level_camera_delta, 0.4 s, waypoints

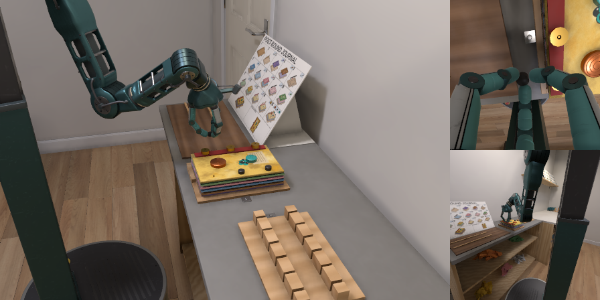R -43 529 1049, 12 99 3, -41 8 -91, 17, tips 0 -18 151, 13 8 150, -15 8 151. Base. Camera 630, 0 49 87, 100 0 0

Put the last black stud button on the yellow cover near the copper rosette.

R500500380500532509499t500501500i500500500m501499500 B500500500
